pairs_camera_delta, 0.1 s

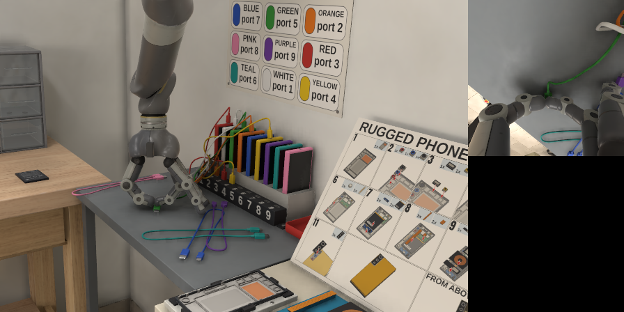R -180 111 1205, -1 99 17, 100 1 0, 0, tips 0 -12 158, 30 110 169, 0 8 159, -30 106 171. Base. Camera 473, 4 -96 -29

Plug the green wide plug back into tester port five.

position x=+2 y=-1 z=+2 rotation rx=-0.3 ry=-0.3 rz=+0.7 thumb thumb_x=+0 thumb_y=+2 thumb_z=-1 index index_x=+0 index_y=+4 index_z=-3 middle middle_x=+0 middle_y=-2 middle_z=-1 ring ring_x=+0 ring_y=+0 ring_z=+0
